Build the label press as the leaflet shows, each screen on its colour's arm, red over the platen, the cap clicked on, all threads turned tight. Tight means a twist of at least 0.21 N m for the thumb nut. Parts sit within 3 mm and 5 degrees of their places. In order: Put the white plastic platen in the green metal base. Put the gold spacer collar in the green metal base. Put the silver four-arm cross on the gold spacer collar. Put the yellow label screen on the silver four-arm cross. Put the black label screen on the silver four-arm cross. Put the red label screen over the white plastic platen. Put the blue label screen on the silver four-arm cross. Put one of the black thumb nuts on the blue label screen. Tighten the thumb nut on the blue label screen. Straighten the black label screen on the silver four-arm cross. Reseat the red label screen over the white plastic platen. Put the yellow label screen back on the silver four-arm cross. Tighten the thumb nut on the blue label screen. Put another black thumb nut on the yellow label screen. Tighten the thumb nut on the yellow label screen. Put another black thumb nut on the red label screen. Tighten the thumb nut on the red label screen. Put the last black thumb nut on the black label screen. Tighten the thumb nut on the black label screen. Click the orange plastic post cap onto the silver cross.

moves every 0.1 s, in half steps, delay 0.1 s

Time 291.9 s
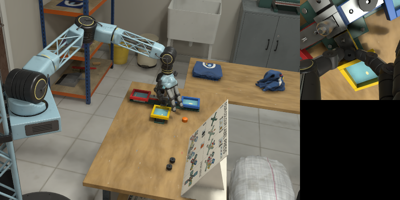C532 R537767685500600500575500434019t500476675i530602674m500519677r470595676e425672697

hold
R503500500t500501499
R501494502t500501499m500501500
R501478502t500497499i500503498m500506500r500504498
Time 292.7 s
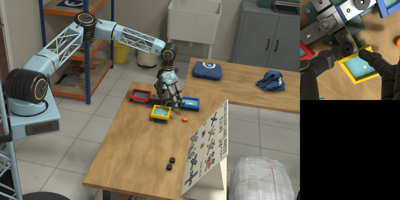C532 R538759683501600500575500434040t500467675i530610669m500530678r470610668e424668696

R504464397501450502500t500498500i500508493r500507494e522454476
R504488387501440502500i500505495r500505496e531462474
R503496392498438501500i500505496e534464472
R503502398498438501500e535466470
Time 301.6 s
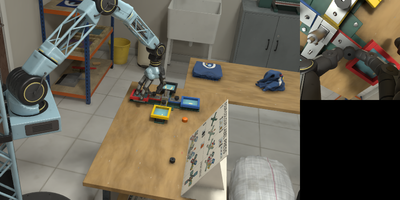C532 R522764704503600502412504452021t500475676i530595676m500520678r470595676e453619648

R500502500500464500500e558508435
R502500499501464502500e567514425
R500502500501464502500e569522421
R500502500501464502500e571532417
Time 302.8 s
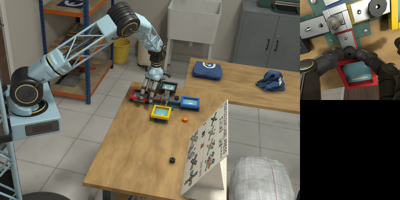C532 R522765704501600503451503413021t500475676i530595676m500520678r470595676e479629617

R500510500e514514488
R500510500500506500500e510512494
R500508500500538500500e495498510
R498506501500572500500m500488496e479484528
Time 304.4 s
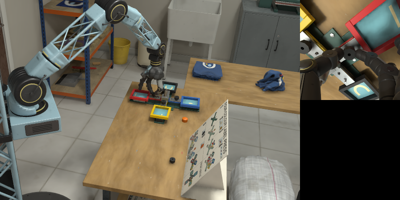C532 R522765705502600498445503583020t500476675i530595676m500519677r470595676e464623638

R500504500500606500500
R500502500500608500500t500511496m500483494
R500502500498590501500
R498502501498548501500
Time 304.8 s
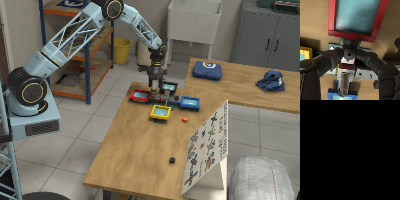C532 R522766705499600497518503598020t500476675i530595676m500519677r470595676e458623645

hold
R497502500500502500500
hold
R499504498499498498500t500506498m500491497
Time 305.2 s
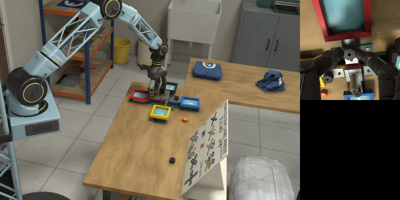C532 R522765705498600497538503592020t500476675i530595676m500519677r470595676e457623647

R499504498499496498500t500501500m500499500
R499502498500494500500t500499500m500501500
R499502498500492500500
R499502498500486500500t500499500
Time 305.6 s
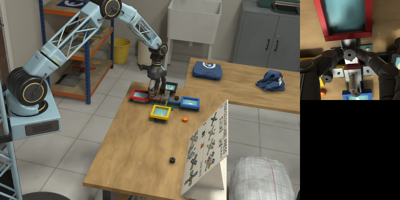C532 R522766705499600497535503594024t500475675i530595676m500521678r470595676e457623647

R500502500500474500500t500499500m500500499
R502498499500452500500t500496500m500503500
R500494500498422501500t500495500m500504500
R499490498498402501500
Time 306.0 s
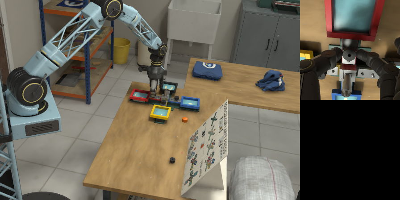C532 R522766705500600497508503600028t500472676i530595676m500523677r470595676e458623646

R499494498500396500500t500499500i500509496m500503500r500509496
R500496497500396500500i500519490r500517491
R500498500500398500500i500520488r500517490
R500500500500398500500i500516489r500516489
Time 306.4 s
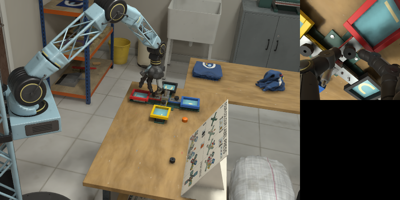C532 R522764705502600497438504578033t500470676i530608670m500527678r470606671e463622638

R500500500500400500500i500512490r500514489
R500500497500400500500i500509493r500511492
R502500499501402502500r500507495
R502502499501404502500i500503498r500503497
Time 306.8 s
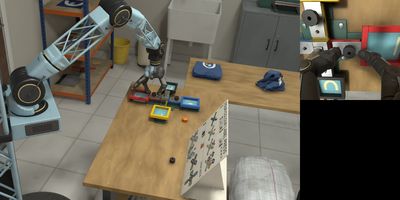C532 R522764705504600499401504516034t500470676i530623658m500527678r470623658e469623630

R502504499500406500500i500501499e527516467
R499504498500418500500r500501499
R497502500500452500500r500503497
R500500500500484500500r500503497
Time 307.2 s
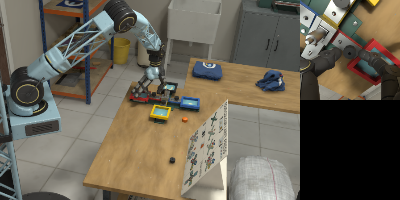C532 R522765705503600502411504455034t500470676i530624657m500527678r470621660e475627622

Rr500505496
R500500500r500503497
R500502497500490500500t500502500m500499500r500504496
R500502497500456500500t500504500m500496500
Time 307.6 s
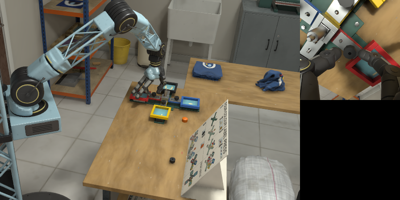C532 R522765705503600502412504452033t500470676i530625657m500527678r470621660e476627622

R500504497500422500500t500504500
R500502497500432500500t500504500m500496500
Rt500499500m500496500
R498500501501500502500t500503499i500499501m500495499r500504496
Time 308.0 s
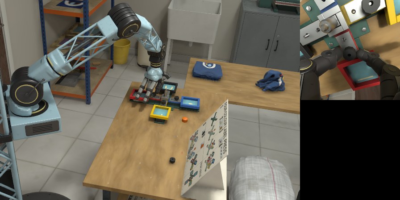C532 R522765704503600503440504420026t500473676i530625657m500523678r470620661e480630617

R498500501501510502500t500514495i500494505m500480492r500501499
R500500500500520500500t500525489i500493506m500465482r500498501
R500500500500530500500t500529487i500492506m500460477r500495504
R500498500500552500500t500527488i500492506m500462479r500494504
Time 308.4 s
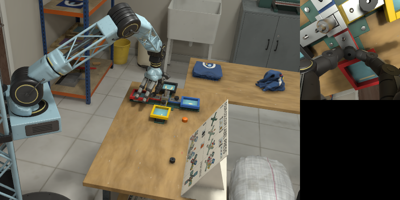C532 R522766705503600503432504426020t500476675i530619661m500519676r470615665e480630617

R500498500500576500500i500492506m500462480r500496503
R498498501499590498500t500526489i500492505r500498501
R498498501499596498500i500492505m500463481
R500498500500598500500i500492505r500501500
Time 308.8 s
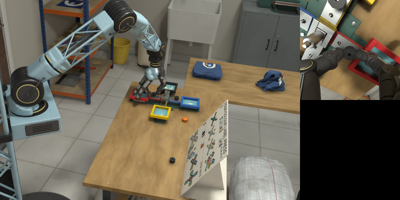C532 R522766705504600501404504473020t500476674i530609668m500519676r470607671e475627623

R500498500500598500500i500492505
R500498500500598500500t500525489i500492505
R500498500499598498500t500525490i500492504m500464482r500499500
R500498500499600498500r500496502
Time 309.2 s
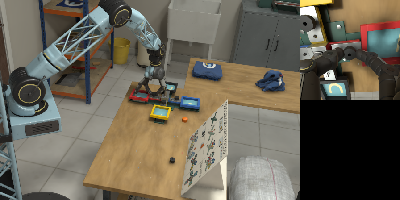C532 R522766705503600499410503543020t500477674i530600674m500520677r470608670e469624631

R498498501499600498500t500524490r500495503
R500498500500602500500i500498501r500494503
R500498500500602500500t500523490m500465482
R500498500499602498500t500523491m500466484
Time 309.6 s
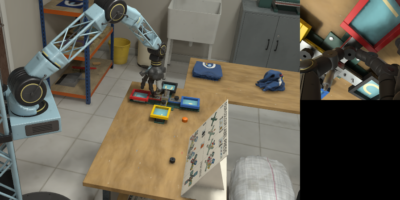C532 R522766705501600497463503593020t500477675i530596676m500520677r470601674e463623639

R498498501499604498500t500522491r500496502
R498498501500600500500m500467484
R498498501500568500500
Rt500521491m500468485r500498501
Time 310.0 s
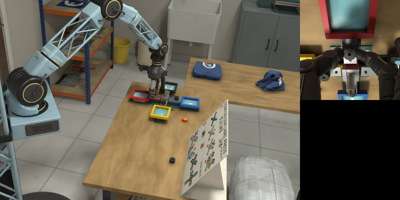C532 R523766705498600497533504594020t500476675i530595676m500520677r470597676e458623646

R497498500
R497498500
Rt500517494m500475489
R496498501500496500500t500506498m500490497
R497498500500494500500t500499500m500499500
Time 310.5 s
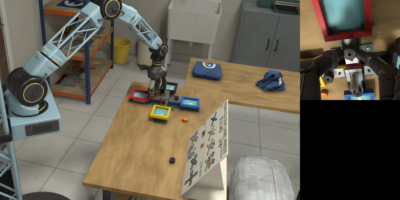C532 R522766705499600497538504592020t500476675i530595676m500520677r470596676e457623648

R497500500500492500500m500501500
R497500500500488500500
R500500500498476501500t500500499m500500499
R500500500498462501500t500498500m500502500
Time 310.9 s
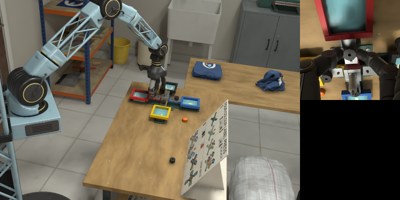C532 R522766705499600497532503595024t500474675i530595676m500522677r470596676e457623647

R500498500500438500500t500497500
R499492498500414500500t500497500m500502500
R500490497500400500500t500498500
R500494497500398500500i500510495m500502500r500510495
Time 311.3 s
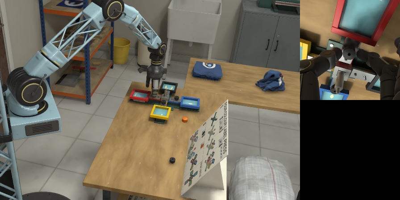C532 R522765705501600496482504598029t500472675i530595676m500524677r470596676e460623643

R499498498500398500500i500517491m500503500r500517490e523498468
R499500498500398500500i500519489m500503501r500516490
R499500498500398500500t500499501i500515490r500514490
R500502497498400501500i500511491r500513490
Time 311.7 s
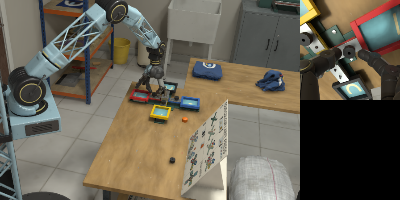C532 R522764705503600498420504559032t500471675i530612667m500527678r470612667e465622636

R502500499500402503500i500509492r500511492
R500500500501402502500i500507494
R502502499500404500500
R500504497500406500500r500501499
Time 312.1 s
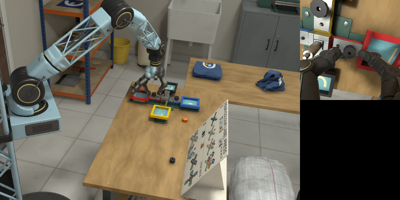C532 R522764705504600500400504491034t500470676i530623658m500527678r470623658e471624627

R500504500500430500500
R502500499501468502500
hold
hold
